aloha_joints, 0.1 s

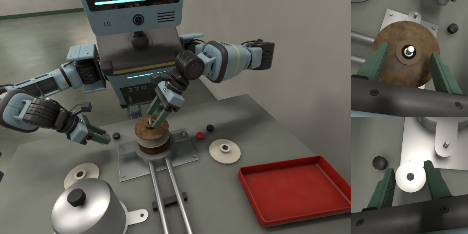R joints 120 68 -77 122 -58 78 -54, 402 -209 103, -17 56 -82, 96 29 0, 43. L joints 138 33 -85 114 -73 57 -3, 450 -23 181, 6 -64 -77, -100 -9 0, 62. Torso joints 291. Base. Camera 908 -59 571, -73 18 -65, 28 96 -5
[2.404, 0.572, -1.477, 1.986, -1.268, 0.998, -0.046, 0.56, 2.101, 1.194, -1.336, 2.128, -1.008, 1.353, -0.946, 0.39, 0.291, 0.000, 0.000, 0.000]

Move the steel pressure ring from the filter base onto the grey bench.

[2.385, 0.547, -1.496, 1.981, -1.304, 0.972, -0.031, 0.56, 1.993, 1.258, -1.364, 2.123, -1.055, 1.337, -1.108, 0.30, 0.291, 0.000, 0.000, 0.000]
